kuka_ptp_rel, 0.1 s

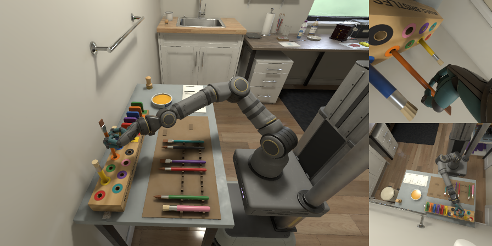R joints 53 58 79 92 -30 -9 -118, 695 66 158, 99 -14 -3, 13 99 -4, 2, tips 15 28 90, 15 47 91, 5 38 53. Torso joints 328. Base. Camera 424 461 577, 1 -75 -66, -100 -2 1

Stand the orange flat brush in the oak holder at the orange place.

GRIP(0.0)
